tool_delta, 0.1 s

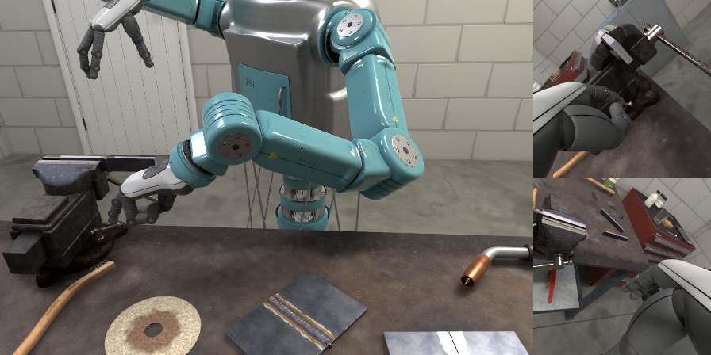R -295 190 815, 0 100 0, -77 0 -64, 96, tips 15 -12 123, 21 106 124, 4 106 125. L -182 361 490, -17 99 2, 98 17 -9, 0, tips 32 -78 95, 32 -112 120, 6 -40 64. Camera 1304, -1 48 88, 100 3 0

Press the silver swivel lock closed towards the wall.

R500500500 L511492495500500500500t500500500i497501501m500500500
